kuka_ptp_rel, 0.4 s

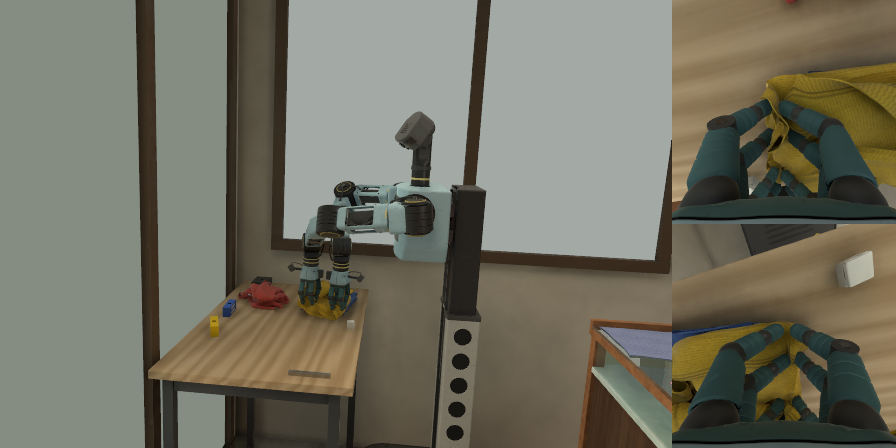R joints 92 31 -126 124 70 -61 22, 312 -94 851, 1 0 -100, 25 97 0, 5, tips 19 -8 131, 19 14 131, -19 18 132, -19 0 128. L joints 84 -14 -116 62 -84 66 -28, 425 -119 856, 1 -1 -100, -25 -97 0, 2, tips 19 1 129, 19 -18 132, -19 -16 131, -19 11 128. Torso joints 750. Base. Camera 163 1735 1450, 9 -98 -16, -99 -10 4

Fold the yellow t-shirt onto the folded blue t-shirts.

R: PTP_REL {A1 1.01, A2 0.29, A3 -1.12, A4 0.50, A5 0.08, A6 0.82, A7 0.05}
R: GRIP(0.0)
R: SET_thumb({thumb_x 0.0, thumb_y 4.3, thumb_z 0.0})
R: SET_index({index_x 0.0, index_y -4.4, index_z 0.0})
R: SET_middle({middle_x 0.0, middle_y 4.5, middle_z 0.0})
R: SET_ring({ring_x 0.0, ring_y 3.6, ring_z -0.1})
L: PTP_REL {A1 -0.15, A2 -0.66, A3 0.12, A4 -0.79, A5 0.11, A6 0.23, A7 -0.12}
L: GRIP(0.0)
L: SET_thumb({thumb_x 0.2, thumb_y -2.9, thumb_z 0.3})
L: SET_index({index_x 0.0, index_y -3.0, index_z -0.1})
L: SET_middle({middle_x 0.0, middle_y 5.2, middle_z 0.7})
